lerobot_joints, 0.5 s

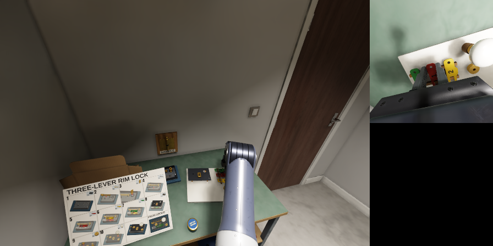R joints 35 70 47 0 64 -108, 569 -350 32, -1 1 -100, -96 29 1, 25. Torso joints 582. Base. Camera 28 124 776, 84 -27 -47, -31 -95 0
{"j1.pos": 34.6, "j2.pos": 69.5, "j3.pos": 46.9, "j4.pos": 0.2, "j5.pos": 64.1, "j6.pos": -107.7, "grip.pos": 23, "t1.pos": 582.0, "forward.pos": 0.0, "left.pos": 0.0, "turn_left.pos": 0.0}

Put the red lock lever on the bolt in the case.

{"j1.pos": 34.3, "j2.pos": 68.0, "j3.pos": 47.2, "j4.pos": 0.2, "j5.pos": 65.2, "j6.pos": -107.4, "grip.pos": 11, "t1.pos": 582.1, "forward.pos": 0.1, "left.pos": -0.1, "turn_left.pos": 0.0}
